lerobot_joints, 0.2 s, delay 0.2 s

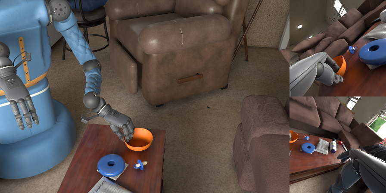R joints 108 26 -83 123 -133 99 -89, 594 -51 265, 0 0 -100, 100 0 0, 96, tips 17 -13 122, 29 106 123, 6 107 125, -18 107 121. L joints 38 21 -29 98 -28 -69 67, 689 283 33, 30 18 -94, -81 -47 -34, 0, tips 17 -36 125, 24 -54 126, 6 -51 125, -13 -53 122. Torso joints 16. Camera 1424 -167 843, -66 49 -57, 59 80 1
{"right_j1.pos": 108.3, "right_j2.pos": 26.0, "right_j3.pos": -82.9, "right_j4.pos": 123.3, "right_j5.pos": -132.6, "right_j6.pos": 99.4, "right_j7.pos": -89.0, "right_grip.pos": 100, "right_thumb_x.pos": 16.8, "right_thumb_y.pos": -12.7, "right_thumb_z.pos": 121.9, "right_index_x.pos": 29.1, "right_index_y.pos": 106.0, "right_index_z.pos": 123.5, "right_middle_x.pos": 5.6, "right_middle_y.pos": 107.0, "right_middle_z.pos": 124.6, "right_ring_x.pos": -18.0, "right_ring_y.pos": 106.8, "right_ring_z.pos": 121.1, "left_j1.pos": 37.6, "left_j2.pos": 21.0, "left_j3.pos": -28.8, "left_j4.pos": 98.1, "left_j5.pos": -28.0, "left_j6.pos": -69.3, "left_j7.pos": 67.2, "left_grip.pos": 0, "left_thumb_x.pos": 16.5, "left_thumb_y.pos": -36.4, "left_thumb_z.pos": 124.6, "left_index_x.pos": 24.1, "left_index_y.pos": -54.3, "left_index_z.pos": 125.5, "left_middle_x.pos": 5.6, "left_middle_y.pos": -51.4, "left_middle_z.pos": 125.1, "left_ring_x.pos": -13.0, "left_ring_y.pos": -52.6, "left_ring_z.pos": 121.9, "t1.pos": 16.0}

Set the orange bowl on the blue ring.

{"right_j1.pos": 108.3, "right_j2.pos": 26.0, "right_j3.pos": -82.9, "right_j4.pos": 123.3, "right_j5.pos": -132.6, "right_j6.pos": 99.4, "right_j7.pos": -89.0, "right_grip.pos": 100, "right_thumb_x.pos": 16.8, "right_thumb_y.pos": -12.7, "right_thumb_z.pos": 121.9, "right_index_x.pos": 29.1, "right_index_y.pos": 105.9, "right_index_z.pos": 123.5, "right_middle_x.pos": 5.6, "right_middle_y.pos": 107.0, "right_middle_z.pos": 124.6, "right_ring_x.pos": -18.0, "right_ring_y.pos": 106.8, "right_ring_z.pos": 121.1, "left_j1.pos": 38.4, "left_j2.pos": 22.6, "left_j3.pos": -29.0, "left_j4.pos": 101.7, "left_j5.pos": -25.4, "left_j6.pos": -71.8, "left_j7.pos": 65.0, "left_grip.pos": 0, "left_thumb_x.pos": 18.8, "left_thumb_y.pos": -53.6, "left_thumb_z.pos": 117.0, "left_index_x.pos": 23.1, "left_index_y.pos": -44.2, "left_index_z.pos": 120.7, "left_middle_x.pos": 5.6, "left_middle_y.pos": -46.5, "left_middle_z.pos": 122.1, "left_ring_x.pos": -13.0, "left_ring_y.pos": -49.8, "left_ring_z.pos": 120.3, "t1.pos": 16.1}
